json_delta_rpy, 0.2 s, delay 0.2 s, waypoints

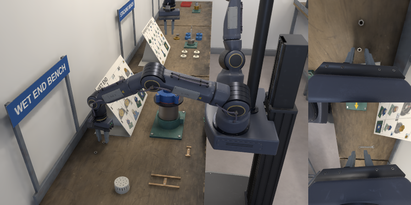R 402 -307 402, 0 0 -100, 99 15 0, 25. L 652 199 24, 0 0 -100, 98 -20 0, 30. Base. Camera 181 1218 888, 18 -84 -52, -98 -19 -3

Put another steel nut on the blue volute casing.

{"right": {"position": {"x": -0.5, "y": -0.6, "z": 0.0}, "rotation": {"roll": -0.2, "pitch": -0.6, "yaw": 0.0}}, "left": {"position": {"x": 0.0, "y": 0.0, "z": -10.0}, "rotation": {"roll": 0.0, "pitch": 0.1, "yaw": -2.0}}, "base": {"forward": 0.2, "left": -0.2, "turn_left": 0.0}}
